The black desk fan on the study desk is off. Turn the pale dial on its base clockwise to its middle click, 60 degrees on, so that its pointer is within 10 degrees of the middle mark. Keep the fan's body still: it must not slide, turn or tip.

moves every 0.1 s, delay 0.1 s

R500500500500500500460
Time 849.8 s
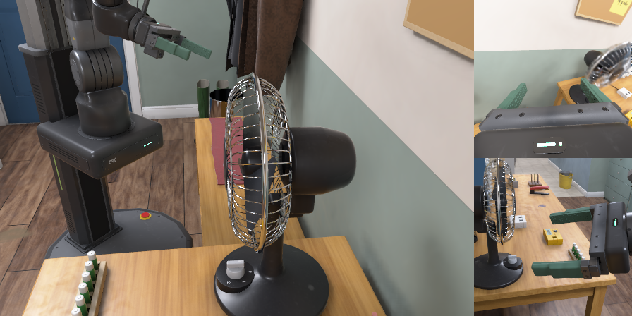C530 R474566474588529463470475408110e381487554

R500502496500500501460
R499506490501499502460
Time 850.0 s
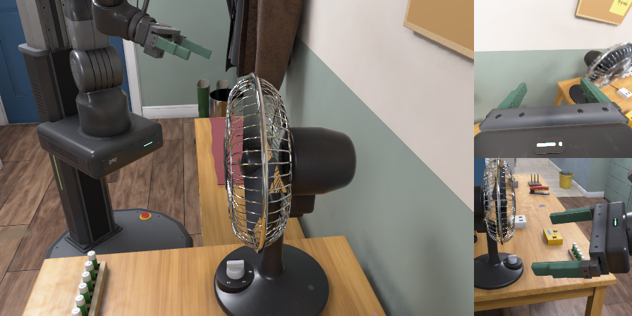C530 R474566474588529463470475408110e381487554

R498512479502497503500
R495518468504496504500
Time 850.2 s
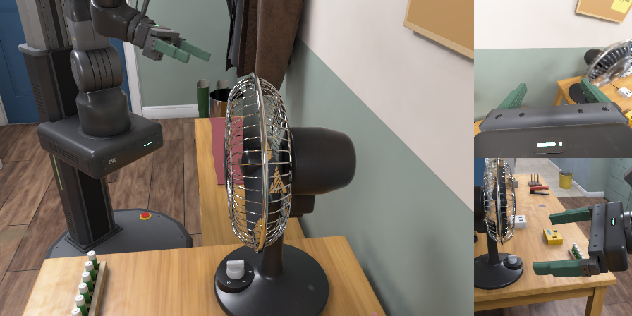C530 R474567471588531465472475407102e383487552

R493522461504495506460
R492524458504495506478
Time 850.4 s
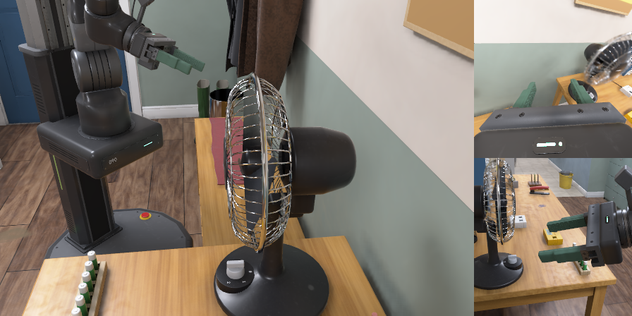C530 R472573461588537470478477405051e393484538

R491525458504494505500
R490525459504494505500
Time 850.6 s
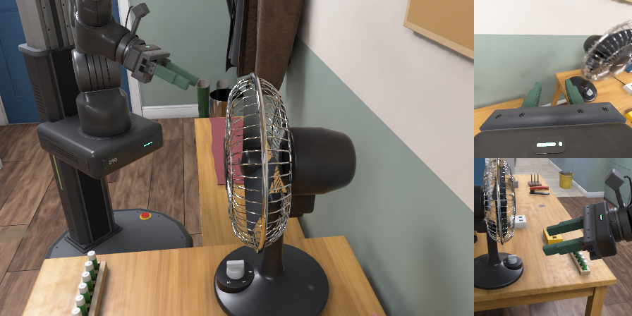C530 R471577454588540474481479404048e396484532

R490525460504494505500
R490525460504494504500
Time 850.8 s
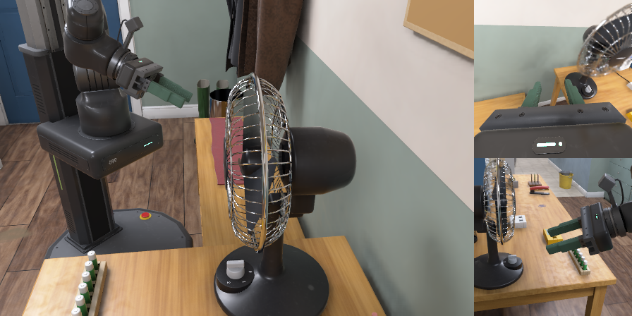C530 R469583445587544480487481403048e401484519

R490526460503493503500
R491526460503493503500
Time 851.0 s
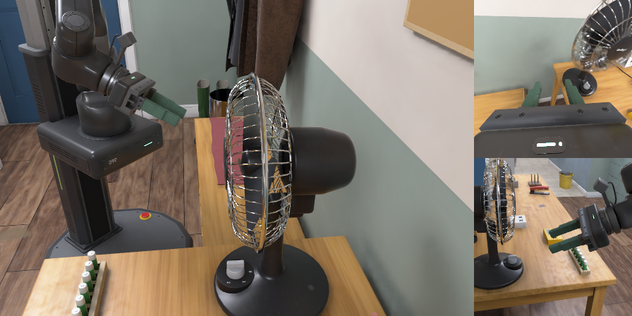C530 R467588436587547486492484402048e403487506

R492526461503493503500
R493527461503493503500
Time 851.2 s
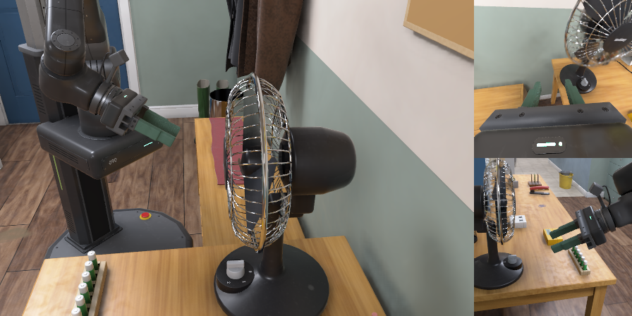C530 R465594427587549492499487401048e405491493

R495527461503493503500
R496526461503493502500
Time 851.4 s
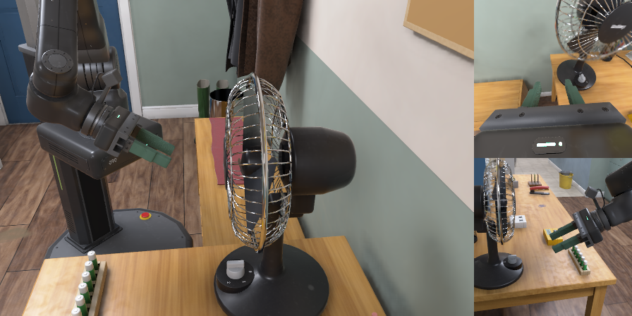C530 R463602416586552500506490401048e407499476

R498526462502492502500
R501526462502492502500
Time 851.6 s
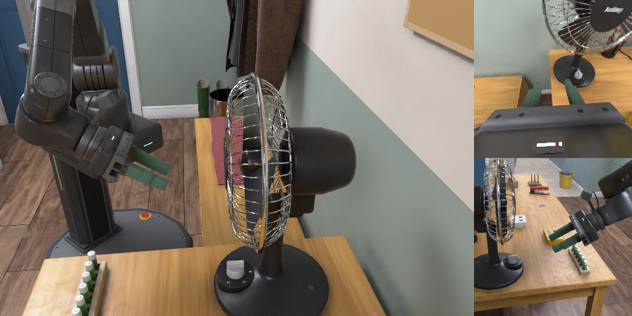C530 R462606409585552505511492401048e408502471

R505526462503492501500
R508525462502491501500
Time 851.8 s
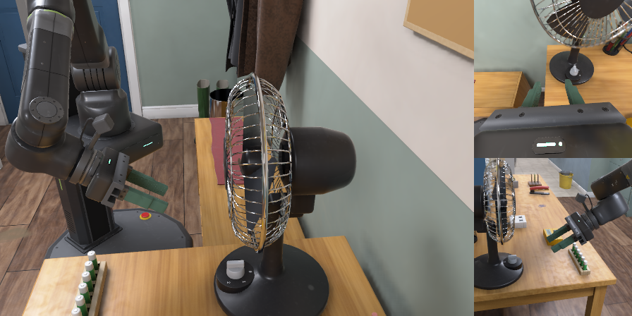C530 R463614398584553513519495402048e410515456

R514524464502490501500
R521523466502489501500
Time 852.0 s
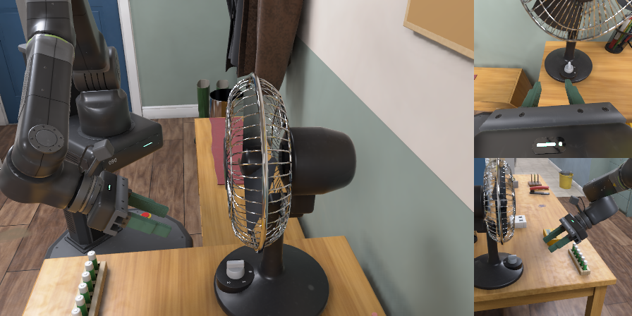C530 R465618392582554519525496403048e411519452

R527521472502488500500
R532517479502486499500
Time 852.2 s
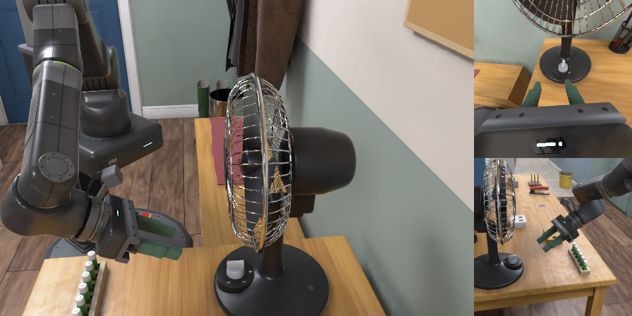C530 R472624383579554530536499407048e417536441

R532511488502487498500
R527507497501489498500
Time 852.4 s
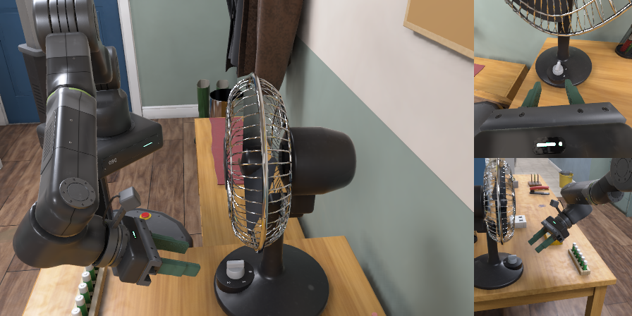C530 R478627380576553537544500410048e420541438

R518503502501493498500
R511501504501495498500
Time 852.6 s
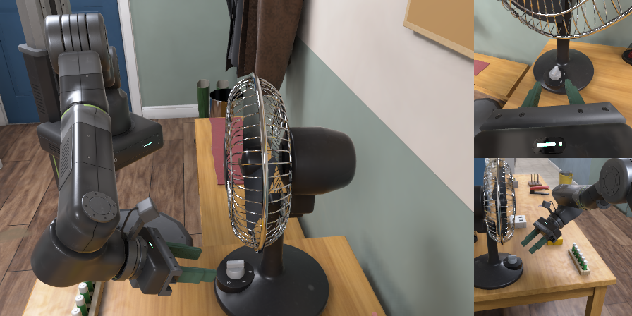C530 R483628380574551544551500414048e424549435

R504500502
R501500502
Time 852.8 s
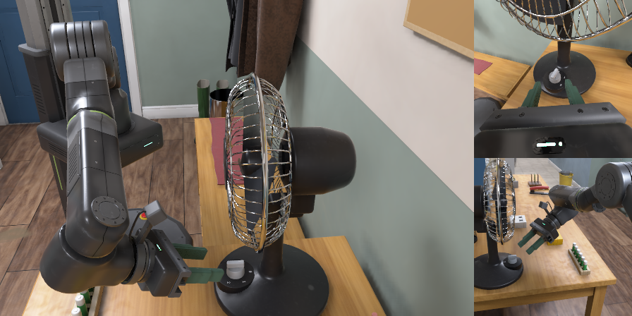C530 R485629381573550546553500415048e426552435

hold
hold
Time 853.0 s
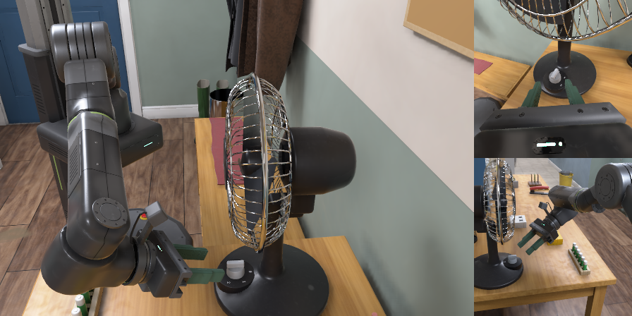C530 R485629381573550546553500415048e426553434

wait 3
R500498502
hold
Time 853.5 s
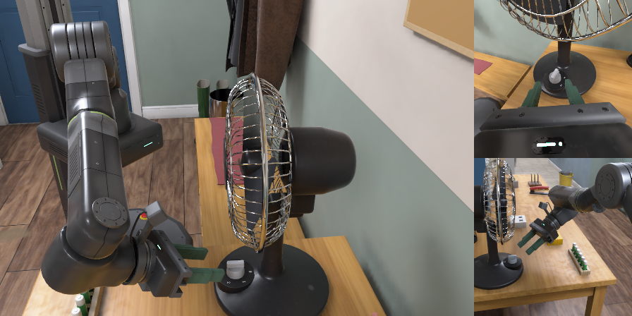C530 R485629381573550546553500415048e426552435

hold
R500499501
hold
R501499502
R505503504
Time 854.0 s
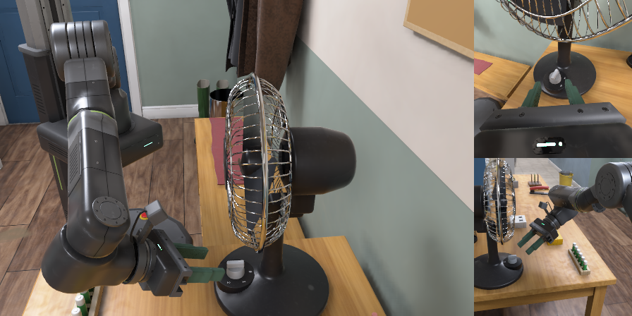C530 R485629381573550546553500415048e426552435

R511507507
R517511511
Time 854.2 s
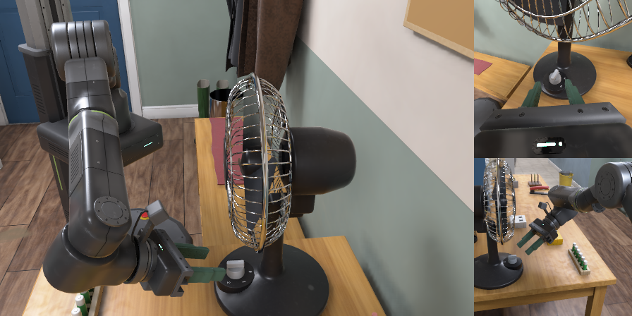C530 R486629381573550546553500415048e427552435

R520512513
R518511511
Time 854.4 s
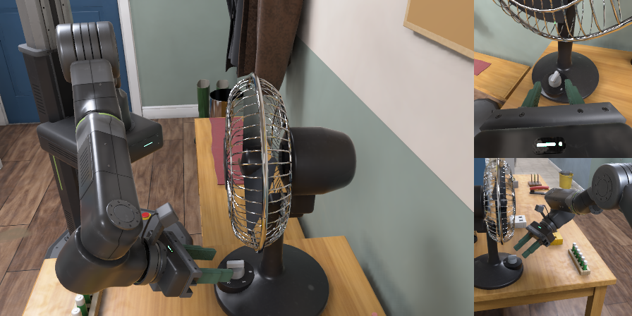C530 R490632383573550546553500415048e429553435

R514508509
R509505507
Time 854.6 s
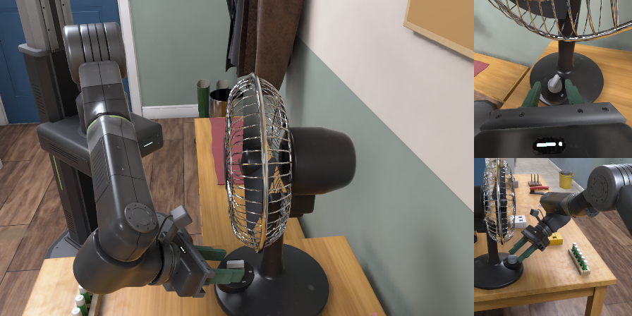C530 R494634386573550546553500415048e431554436

R505503505
hold
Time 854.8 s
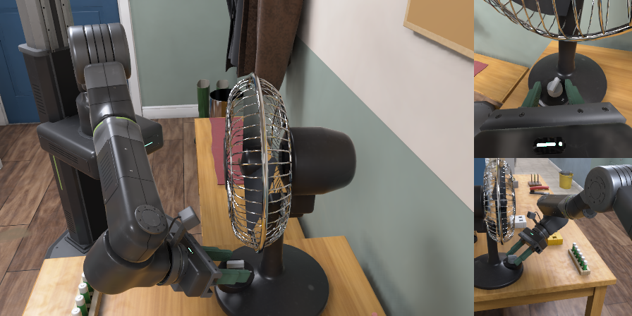C530 R496636387573550546553500415048e433554436

hold
hold
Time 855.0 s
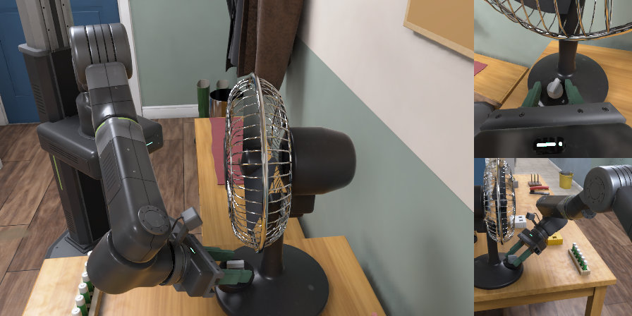C530 R496636388573550546553500415048e433554436

R501500502
R503502503
hold
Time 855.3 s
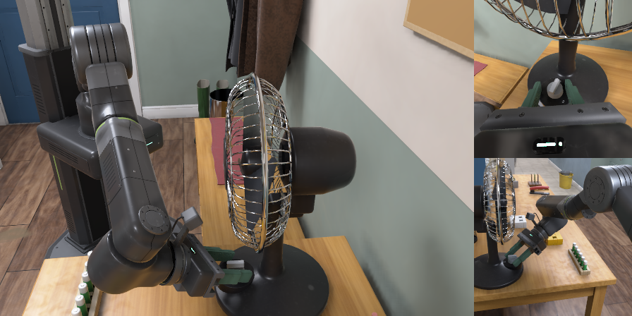C530 R497636388574550546553500415048e433554436

hold
R500502502
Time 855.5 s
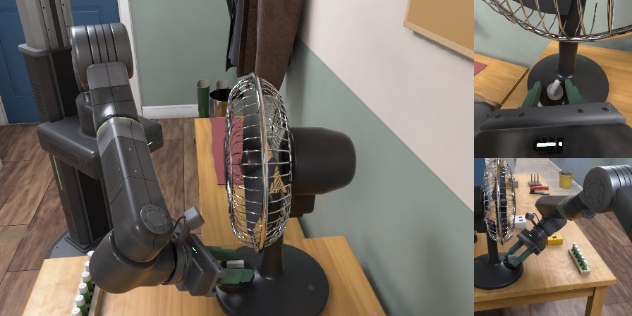C530 R497636388574550546553500415048e433554436

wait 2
R499502501
R498503500500499501497
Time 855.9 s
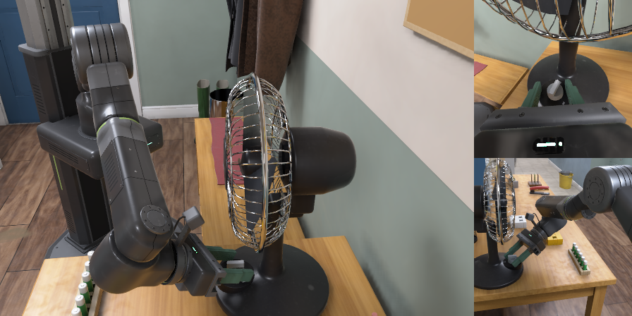C530 R497636388574549546553500415048e433554436

hold
hold
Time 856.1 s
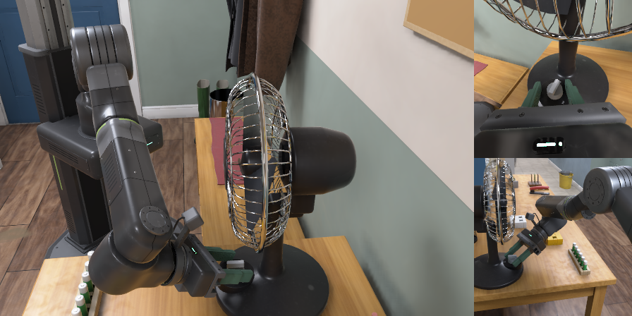C530 R497636388573550547554500416047e433554436

R499503502500500501497
hold
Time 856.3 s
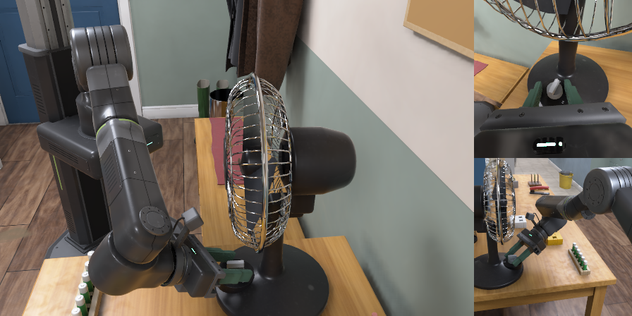C530 R497636388573550547554500416042e433555436

R499503502500500501497
hold
